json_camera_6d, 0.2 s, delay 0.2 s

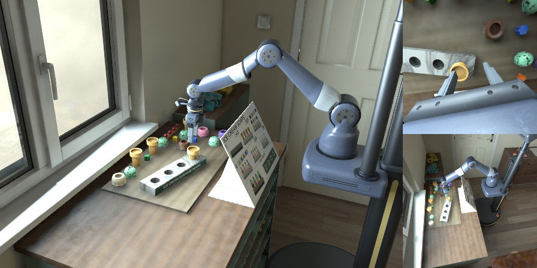R -38 10 1722, -7 89 45, 26 -42 87, 63. Base. Camera 900, 2 -90 -44
{"arm": {"position": [-0.038, 0.010, 1.722], "rotation": [-0.962, -0.181, 0.203, 0.263, -0.417, 0.870], "gripper": 0.063}, "base": [0.000, 0.000, 0.000]}

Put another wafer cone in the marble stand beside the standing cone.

{"arm": {"position": [-0.047, -0.034, 1.809], "rotation": [-0.916, -0.331, 0.228, 0.356, -0.404, 0.843], "gripper": 0.066}, "base": [0.000, 0.000, 0.000]}
